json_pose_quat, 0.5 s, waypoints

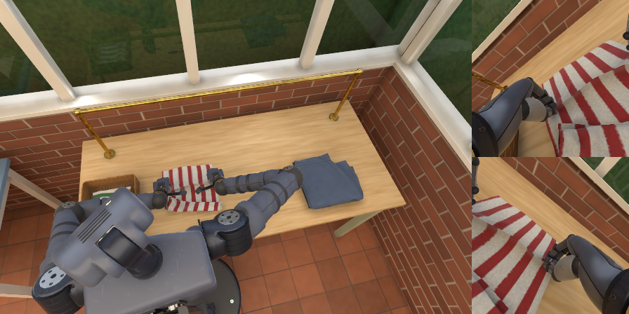R 452 -251 38, 9 7 -99, 100 -4 9, 0, tips 17 43 122, 22 57 125, 4 54 124, -12 51 121, -27 53 109. L 473 -41 42, 8 -5 -100, -99 10 -9, 0, tips 15 -40 125, 19 -52 126, 5 -49 126, -13 -47 121, -28 -49 109. Base. Camera -104 -151 1273, 46 -19 -87, -32 -95 3
{"right": {"position": [0.452, -0.251, 0.038], "rotation": [0.006, 0.719, 0.693, 0.056], "gripper": 0.000, "thumb": [0.017, 0.043, 0.122], "index": [0.022, 0.057, 0.125], "middle": [0.004, 0.054, 0.124], "ring": [-0.012, 0.051, 0.121], "little": [-0.027, 0.053, 0.109]}, "left": {"position": [0.473, -0.041, 0.042], "rotation": [0.016, -0.668, 0.743, -0.045], "gripper": 0.000, "thumb": [0.015, -0.040, 0.125], "index": [0.019, -0.052, 0.126], "middle": [0.005, -0.049, 0.126], "ring": [-0.013, -0.047, 0.121], "little": [-0.028, -0.049, 0.109]}, "base": [0.000, 0.000, 0.000]}

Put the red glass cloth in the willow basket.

{"right": {"position": [0.452, -0.251, 0.037], "thumb": [0.018, 0.059, 0.115], "index": [0.020, 0.044, 0.120], "middle": [0.005, 0.050, 0.122], "little": [-0.027, 0.054, 0.109]}, "left": {"position": [0.475, -0.041, 0.041], "rotation": [0.014, -0.668, 0.743, -0.040], "gripper": 0.018, "thumb": [0.015, -0.028, 0.124], "index": [0.021, -0.067, 0.126], "middle": [0.004, -0.067, 0.125], "ring": [-0.013, -0.069, 0.123], "little": [-0.028, -0.069, 0.110]}}
